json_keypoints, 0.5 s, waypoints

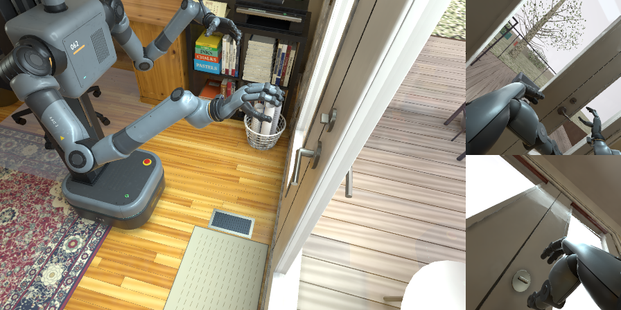R 791 -164 1038, 98 1 -18, 18 -6 98, 72, tips 17 2 123, 28 91 124, 6 91 125, -17 91 121. L 528 285 986, 23 -97 -7, -97 -23 -3, 96, tips 17 13 122, 29 -106 123, 6 -107 125, -18 -107 121. Camera 807 -760 1509, -12 64 -75, 97 25 6
{"right": {"points": [672.9, -164.7, 1060.2, 782.5, -161.2, 993.1, 799.3, -166.8, 1083.4], "thumb": [16.7, 2.3, 123.3], "index": [27.6, 90.5, 124.3], "middle": [5.6, 91.2, 124.6], "ring": [-16.6, 91.4, 121.3]}, "left": {"points": [501.2, 401.8, 994.5, 471.9, 272.2, 984.2, 584.9, 298.3, 987.5], "thumb": [16.8, 12.6, 122.0], "index": [29.1, -106.0, 123.5], "middle": [5.6, -106.9, 124.6], "ring": [-18.0, -107.0, 121.0]}}

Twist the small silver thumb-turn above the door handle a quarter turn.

{"done": true}
